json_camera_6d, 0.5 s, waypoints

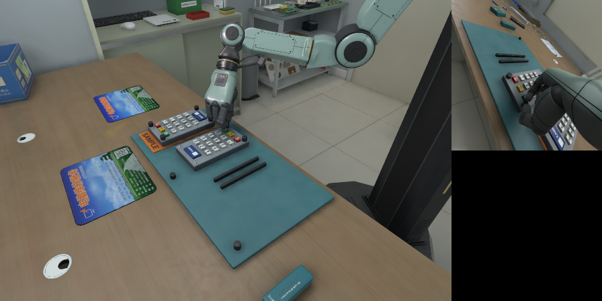R 0 -82 878, 2 79 61, -36 58 -73, 0, tips 22 42 129, 25 69 131, 8 53 82, -13 49 73. Base. Camera 522, -2 -78 -62
{"arm": {"position": [0.000, -0.082, 0.878], "rotation": [0.932, 0.208, -0.296, -0.361, 0.577, -0.732], "gripper": 0.000, "thumb": [0.022, 0.042, 0.129], "index": [0.025, 0.069, 0.131], "middle": [0.008, 0.053, 0.082], "ring": [-0.013, 0.049, 0.073]}, "base": [0.000, 0.000, 0.000]}

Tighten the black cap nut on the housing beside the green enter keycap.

{"arm": {"position": [0.001, -0.083, 0.880], "rotation": [0.458, 0.549, -0.699, -0.889, 0.298, -0.348], "gripper": 0.000, "thumb": [0.023, 0.048, 0.126], "index": [0.026, 0.063, 0.128], "middle": [0.008, 0.054, 0.076], "ring": [-0.013, 0.050, 0.068]}, "base": [0.000, 0.000, 0.000]}
